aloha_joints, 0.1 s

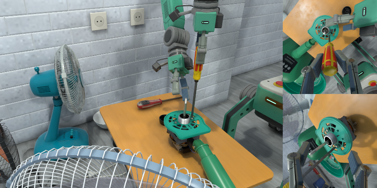R joints 76 38 55 95 46 5 147, 495 -142 410, 29 64 -71, -73 -33 -60, 80. L joints 98 -10 59 72 110 62 40, 483 -85 557, -1 0 -100, -57 -82 1, 24. Torso joints 37. Base. Camera 936 429 788, -40 -79 -46, -89 46 0
[1.713, -0.166, 1.029, 1.262, 1.914, 1.085, 0.702, 0.20, 1.321, 0.671, 0.966, 1.659, 0.806, 0.085, 2.567, 0.69, 0.037, 0.000, 0.000, 0.000]

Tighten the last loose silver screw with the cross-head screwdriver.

[1.743, -0.184, 0.985, 1.268, 1.964, 1.047, 1.224, 0.00, 1.320, 0.671, 0.967, 1.660, 0.806, 0.086, 2.566, 0.69, 0.037, 0.000, 0.000, 0.000]
